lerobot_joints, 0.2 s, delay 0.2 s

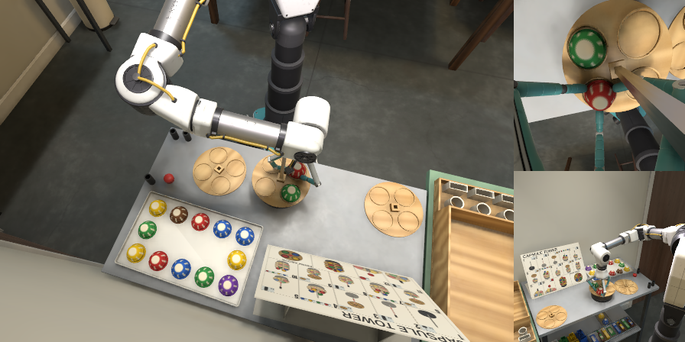R joints 68 43 -88 104 -110 82 48, 440 -119 56, 0 -1 -100, -97 -24 0, 50, tips 0 -30 170, 28 17 171, -28 16 171. Torso joints 418. Base. Camera 764 -328 879, -40 10 -91, 27 96 -1
{"j1.pos": 68.2, "j2.pos": 42.8, "j3.pos": -87.7, "j4.pos": 103.9, "j5.pos": -109.9, "j6.pos": 81.8, "j7.pos": 48.3, "grip.pos": 29, "thumb_x.pos": 0.0, "thumb_y.pos": -30.1, "thumb_z.pos": 170.3, "index_x.pos": 27.5, "index_y.pos": 16.7, "index_z.pos": 170.8, "middle_x.pos": -27.5, "middle_y.pos": 16.5, "middle_z.pos": 170.8, "t1.pos": 418.1, "forward.pos": 0.0, "left.pos": 0.0, "turn_left.pos": 0.0}

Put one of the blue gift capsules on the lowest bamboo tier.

{"j1.pos": 71.1, "j2.pos": 43.9, "j3.pos": -85.3, "j4.pos": 107.0, "j5.pos": -106.7, "j6.pos": 85.8, "j7.pos": 52.4, "grip.pos": 29, "thumb_x.pos": 0.0, "thumb_y.pos": -31.5, "thumb_z.pos": 172.5, "index_x.pos": 28.1, "index_y.pos": 17.2, "index_z.pos": 173.5, "middle_x.pos": -28.0, "middle_y.pos": 16.2, "middle_z.pos": 173.5, "t1.pos": 418.2, "forward.pos": 0.0, "left.pos": 0.0, "turn_left.pos": 0.0}
